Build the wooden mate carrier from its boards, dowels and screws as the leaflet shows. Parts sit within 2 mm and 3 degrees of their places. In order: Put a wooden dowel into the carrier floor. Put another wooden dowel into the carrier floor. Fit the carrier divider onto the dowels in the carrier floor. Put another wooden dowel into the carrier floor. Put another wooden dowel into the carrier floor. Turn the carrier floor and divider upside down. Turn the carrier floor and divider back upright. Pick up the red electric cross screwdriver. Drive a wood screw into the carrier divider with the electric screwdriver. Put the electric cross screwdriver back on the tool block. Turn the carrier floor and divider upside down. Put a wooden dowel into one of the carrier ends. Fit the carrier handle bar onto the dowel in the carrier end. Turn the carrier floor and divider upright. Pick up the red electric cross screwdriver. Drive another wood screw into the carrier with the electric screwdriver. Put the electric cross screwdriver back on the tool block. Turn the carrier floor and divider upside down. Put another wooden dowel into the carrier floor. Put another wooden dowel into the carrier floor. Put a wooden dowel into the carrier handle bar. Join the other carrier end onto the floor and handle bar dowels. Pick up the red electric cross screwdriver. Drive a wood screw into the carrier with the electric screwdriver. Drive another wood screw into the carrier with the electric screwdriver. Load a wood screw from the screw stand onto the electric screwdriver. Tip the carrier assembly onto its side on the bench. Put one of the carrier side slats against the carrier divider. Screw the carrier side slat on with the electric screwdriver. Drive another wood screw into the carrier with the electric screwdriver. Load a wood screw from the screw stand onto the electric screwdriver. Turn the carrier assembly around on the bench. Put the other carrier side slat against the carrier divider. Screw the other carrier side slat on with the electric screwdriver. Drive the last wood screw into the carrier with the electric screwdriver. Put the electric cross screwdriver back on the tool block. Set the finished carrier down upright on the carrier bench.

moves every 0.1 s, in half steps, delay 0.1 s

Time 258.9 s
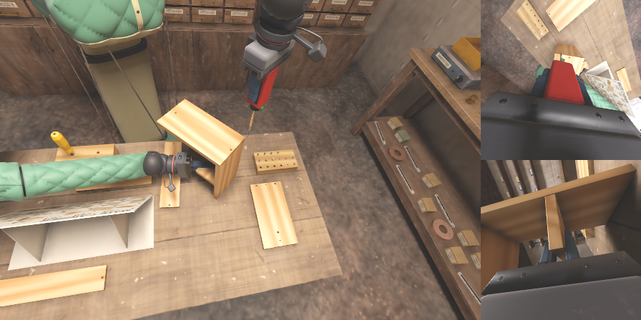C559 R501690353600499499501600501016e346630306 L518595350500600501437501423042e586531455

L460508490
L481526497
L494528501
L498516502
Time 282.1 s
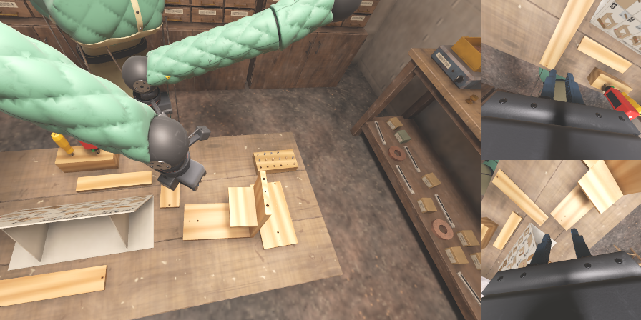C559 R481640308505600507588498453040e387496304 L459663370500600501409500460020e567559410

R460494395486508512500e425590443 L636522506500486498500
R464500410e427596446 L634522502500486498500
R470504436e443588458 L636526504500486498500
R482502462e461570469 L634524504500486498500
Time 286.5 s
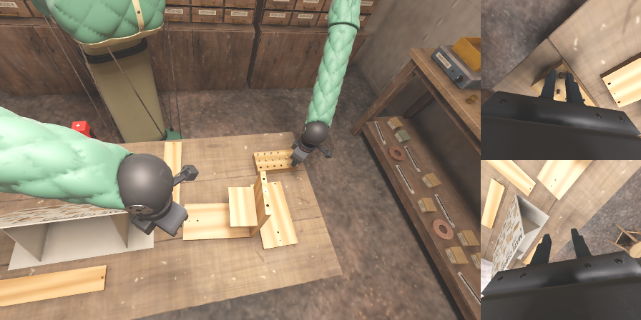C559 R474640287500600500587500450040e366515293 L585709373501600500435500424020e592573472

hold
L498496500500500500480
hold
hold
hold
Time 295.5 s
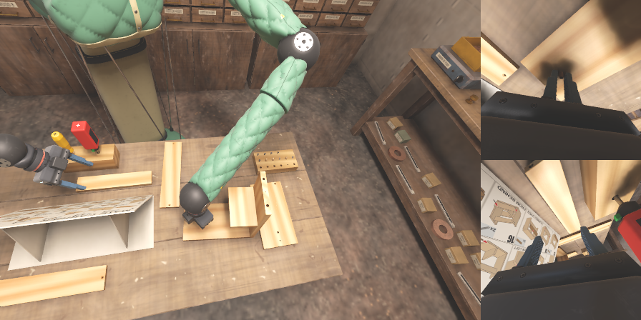C559 R392698341560579510494492599074e265571324 L488712310500600500570501429014e553598402

R478552515487482492500
R494540513493490495500
R507530507
R509526507
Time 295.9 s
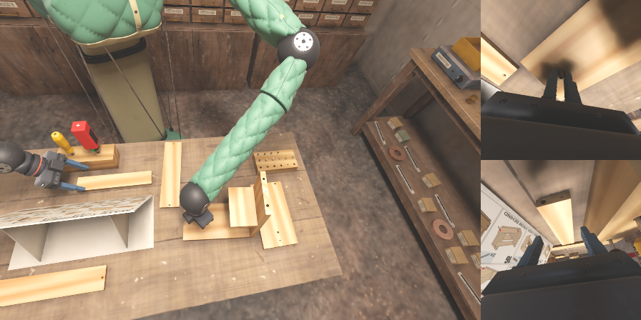C559 R388708343564576511483500598074e265577324 L488712310500600501570501429014e553598402

R509516507
hold
R501500504
hold
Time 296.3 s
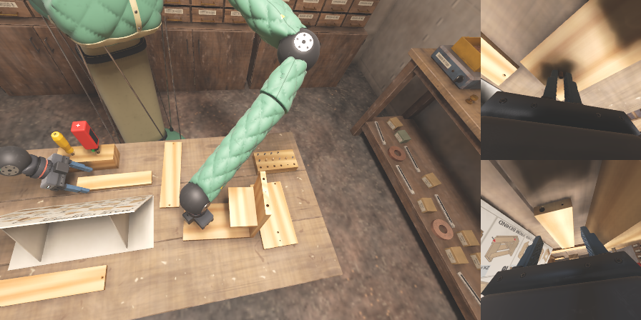C559 R389711343564576511483500599074e266579324 L488712310500600501570501429014e553598402

hold
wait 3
R501512504
R503524504
R503530504
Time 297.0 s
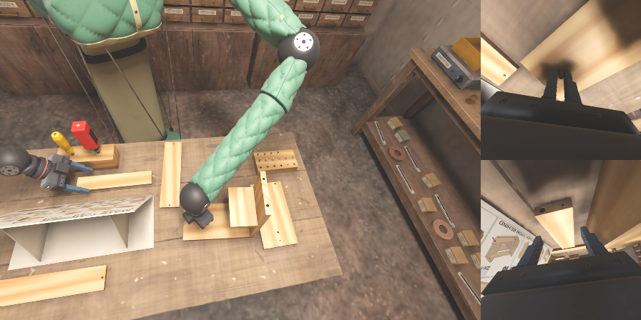C559 R389713343564576511483500599074e267581324 L488712310500600501570501429014e553598402

R503528504
R501518504498500502500
R501506504
hold
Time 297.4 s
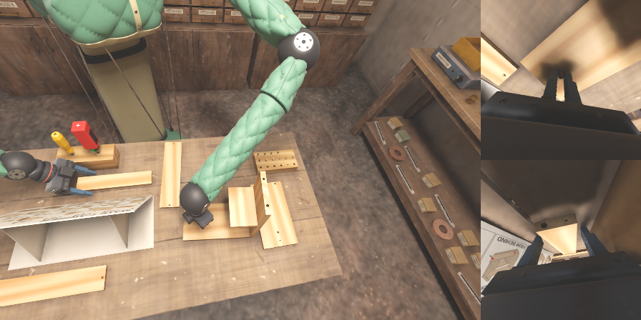C559 R389718343563577511483500598074e268585323 L488712310500600501570501429014e553598402

hold
R501498504500500500460
R501498504500500500460
R501498504500502500460
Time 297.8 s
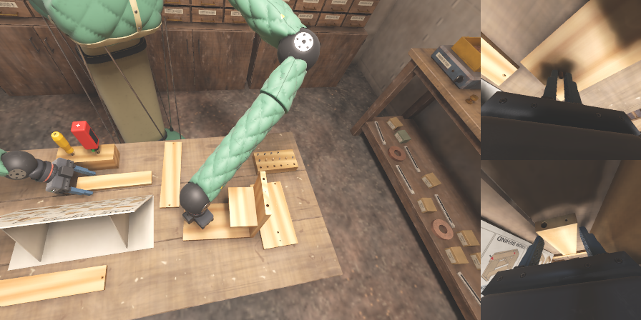C559 R389718343563577511483500598055e268584323 L488712310500600501570501429014e553598402

R501500504500502500490
R501496504500500500490 L500494502
R501484504500500500490 L501482504
R503468506 L501466506
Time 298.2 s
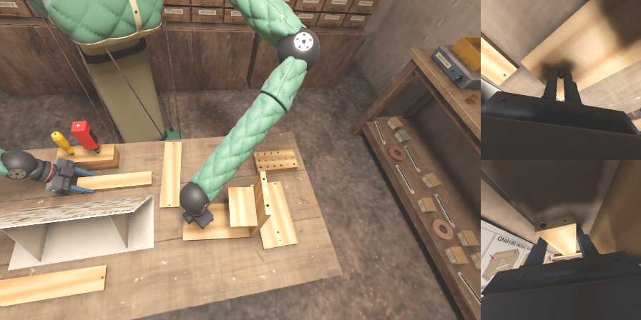C559 R389717343563577511483500599056e268584323 L488711310500600501570501429014e554598402

R507458505 L507454519
R517450504 L518448538e527470518
R540434500500498498500 L536446567e549462543
R564418496502500498500e523478476 L556444591e565460567
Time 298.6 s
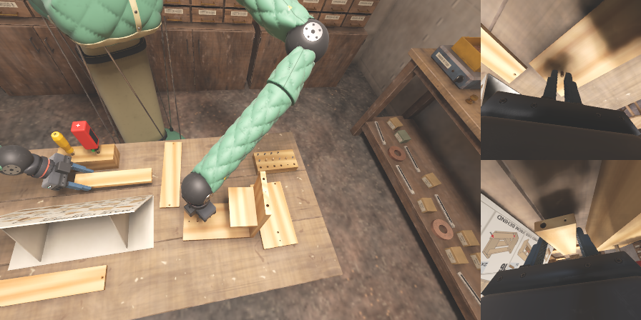C559 R393706343563577511483500599056e268578322 L492702318500600500570500429014e561590409

R584410493513508494500e532480469 L574448604e572462586
R590410493528518488500e541478462 L583450605e571460597
R586420493542526482500 L588458602e565464599
R574436495549530478500 L586464590e555470595
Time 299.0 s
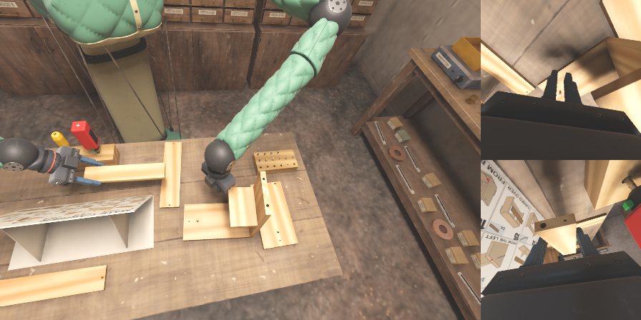C559 R410689341569570516494483598056e273574317 L508692338500600500570500429014e577581429

R564444492551530478500 L589468582e546472590
R559448489551530478500e569464445 L590472575e542472593
R555450492553530478500e551488462 L594476571e536474592
R554452498557532477500e530520481 L599478566e529480589
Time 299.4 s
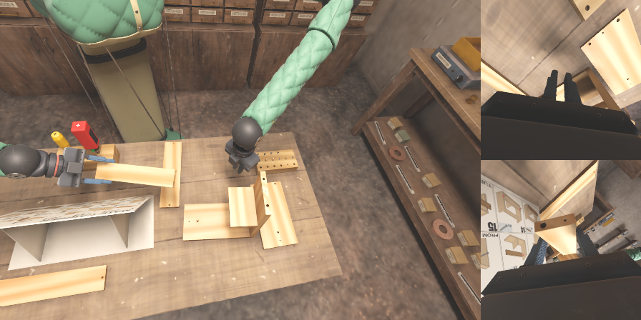C559 R422678338583551522509448585056e282569310 L526687354500600500570500429014e587575450

R554452494559534477500e519534489 L602478560e522482582
R555452492565534476500e525538488 L596482548500498498500e518486568
R557450487569536473500e534538483 L587488538e512490553
R556452485569536473500e539538480 L564494521e506496529
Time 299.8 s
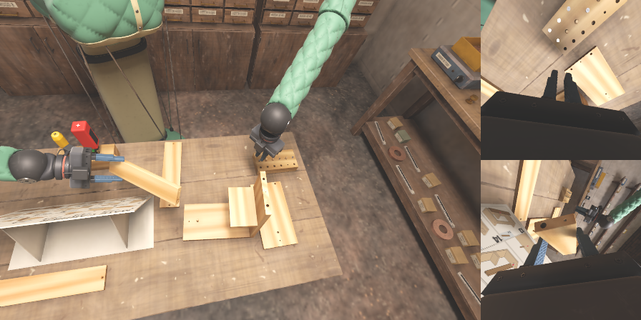C559 R434669336594527518515414549056e284575309 L546683364500600500571500429014e591571467

R554454482571538473500e541542480 L544496512e500498514
R552456482569538473500e544544481 L519496505
R550458482569538473500e544544481
R550460484571538473500e550548480 L499496504500500500500
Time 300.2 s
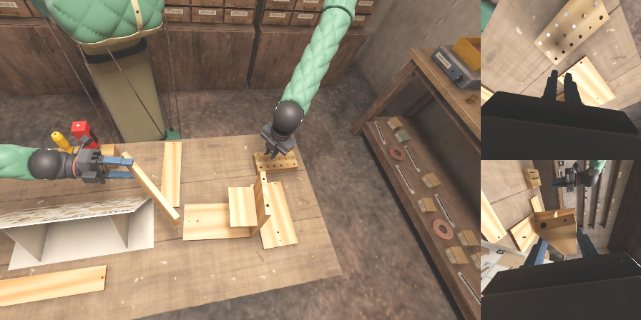C559 R445660331600505499505400497056e291583306 L552683365500600500571500429014e592570471

R548462483571538473500e554550482
R548466481569538473500e556550481
R546468481569538475500e558552485 L500498502
R546470481569540475500e564552484
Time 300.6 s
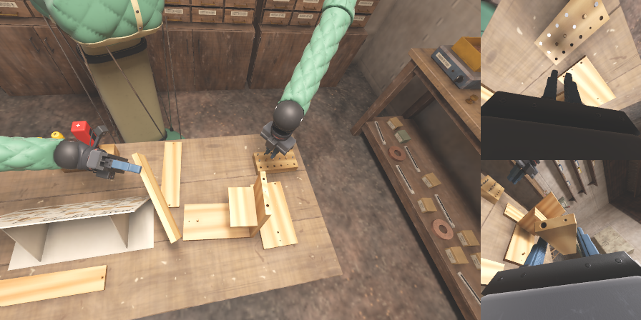C559 R455653326596495471481415451056e301592303 L552683365500600500571500429014e592570471

R545472479569544475500
R545476479567546478500
R543478479567546478500
R543480479566548480500e589550487
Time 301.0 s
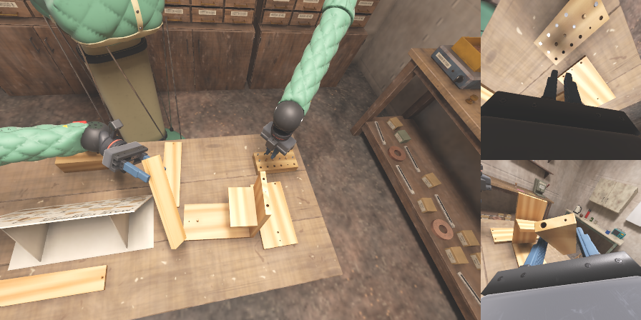C559 R464649321581502442450451429056e314603300 L552683365500600500571500429014e592570471

R544482481566552482500e599550487
R544484481562554485500e606552492
R544490481561556489500e611554497
R544492481558560493500e619554500
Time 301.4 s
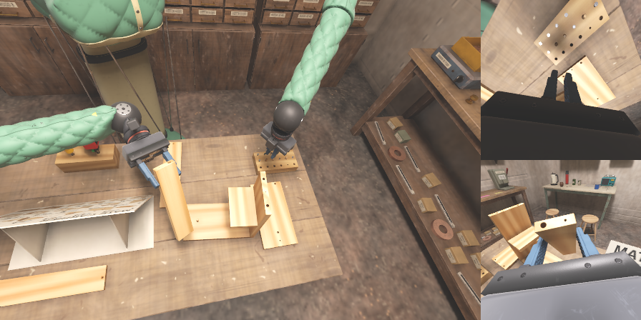C559 R473647316556527422421489440056e333613299 L552683365500600500571500429014e592570471

R544494483556564498500
R540500484547562503500e627546511
R538504486542558508500e623532510
R530512487530546510500e599524511
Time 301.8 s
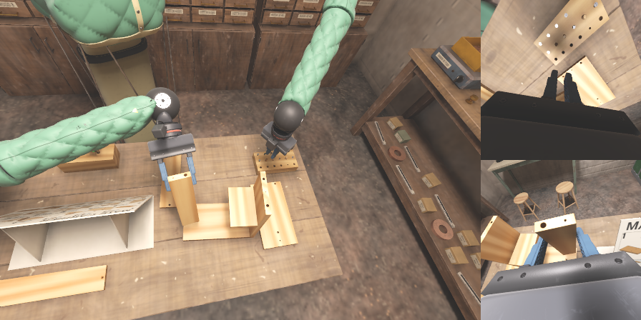C559 R482648312519557420402502479056e359622300 L552683365500600500571500429014e592570471

R523520491520532509500
R509526495511518504500
R502526500
R496516503
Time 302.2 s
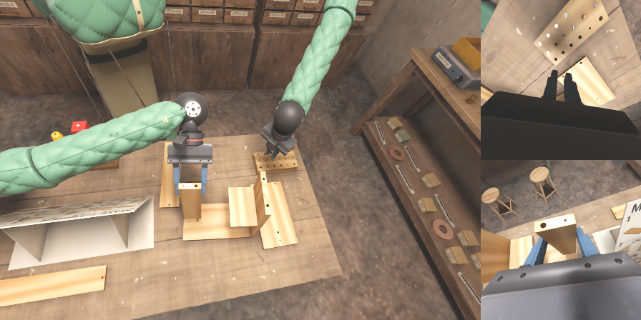C559 R485653310504565424400499494056e367626303 L552683365500600500571500429014e592570471

hold
hold
hold
hold
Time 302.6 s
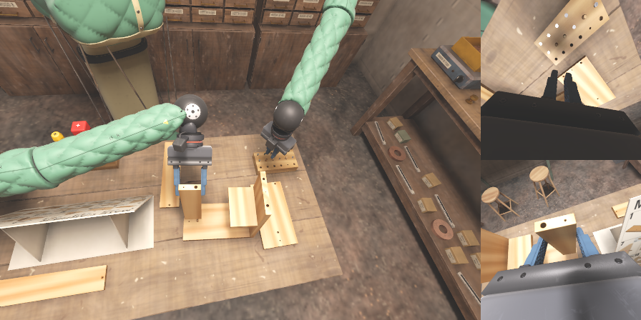C559 R485654311504565424400500494056e367626303 L552683365500600500571500429014e592570471

hold
L494496501
L494496499
hold
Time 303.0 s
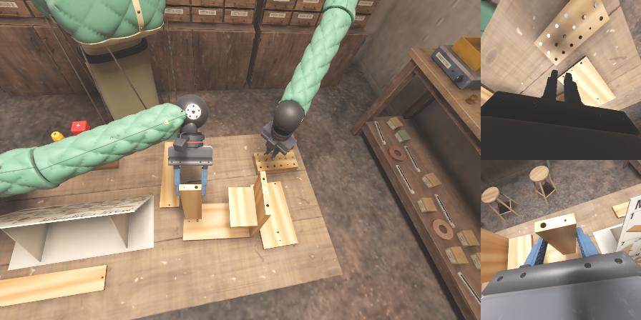C559 R485654311505565424400500494056e367626303 L552683365500600500571500429014e592570471

hold
hold
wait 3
R496502499
R494508499498498498500
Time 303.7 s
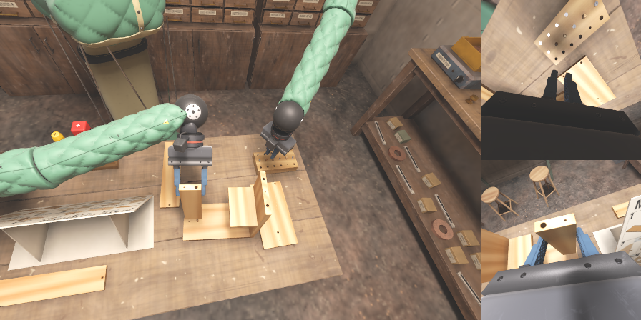C559 R485654310505565424400500494056e367626303 L552683365500600500571500429014e592570471

R492512499
R494512499
R496514499
R496516499
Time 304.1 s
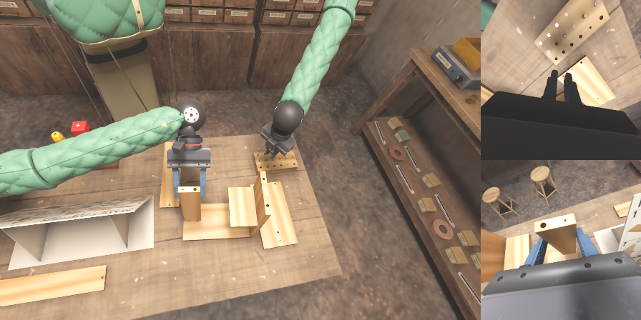C559 R485658310506564423400500493056e365627303 L552683365500600500571500429014e592570471

R496518501
R496516501
R496512501
hold
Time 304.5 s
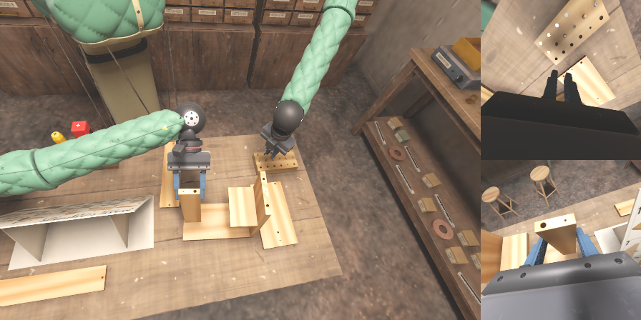C559 R484660310506564423400500493056e365628304 L552683365500600500571500429014e592570471

hold
R498516500
R498524500
R496528501
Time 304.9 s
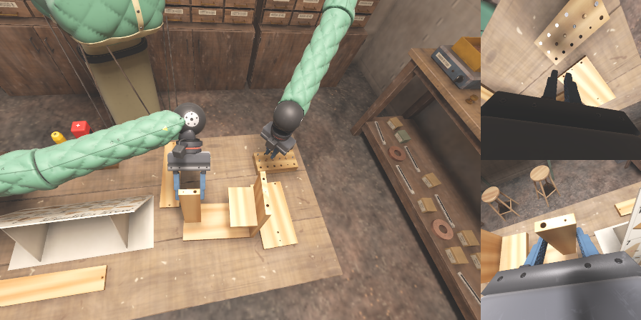C559 R485661310506563423400500493056e365629304 L552683365500600500571500429014e592570470

R496532501
R496536499
R498540498
hold
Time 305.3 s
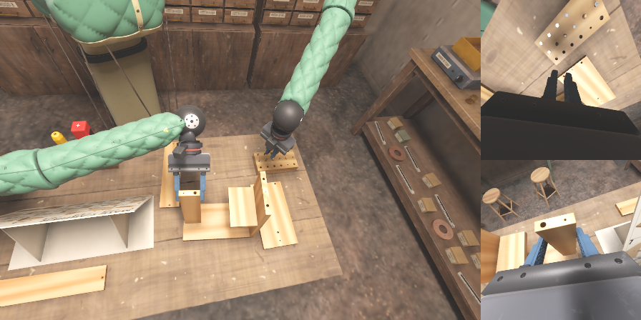C559 R484664310506562421400500493054e365630305 L551683365500600500571500429014e592570470

R496532501506500501490
R496530501508498501490
R496530501508498501490
R496528499508500501490
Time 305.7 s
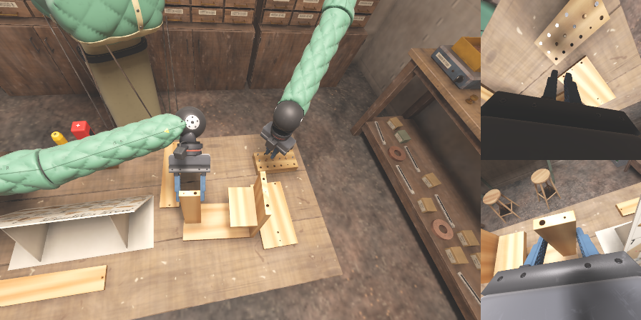C559 R485664310506561421400500493056e365630305 L552683365500600500571500429014e591570470

hold
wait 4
R496508501
R496492501
R496488501
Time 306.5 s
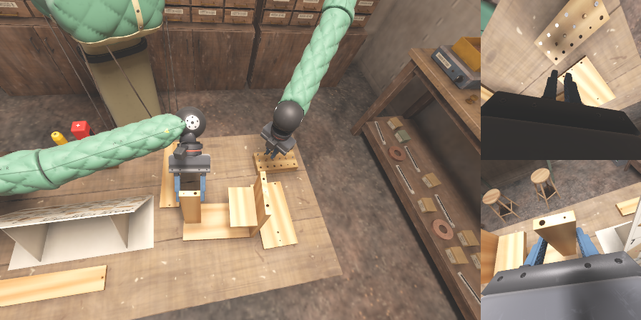C559 R485664310505562422400500493056e365630305 L552683365500600500571500429014e592570470

R496488503504500499516
hold
hold
hold
